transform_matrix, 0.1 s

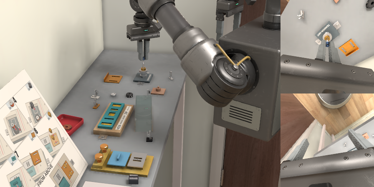R 273 -160 1051, 0 0 -100, 0 100 0, 110. L 535 -18 949, 0 0 -100, 50 87 0, 10. Base. Camera -437 1256 1562, 55 -71 -43, -79 -61 -1
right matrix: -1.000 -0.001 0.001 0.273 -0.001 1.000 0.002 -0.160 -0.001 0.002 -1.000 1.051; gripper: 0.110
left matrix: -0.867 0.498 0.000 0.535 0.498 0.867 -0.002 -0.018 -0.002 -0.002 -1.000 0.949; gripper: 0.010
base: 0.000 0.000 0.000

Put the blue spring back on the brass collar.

left matrix: -0.867 0.498 0.001 0.535 0.498 0.867 -0.003 -0.018 -0.002 -0.002 -1.000 0.940; gripper: 0.000
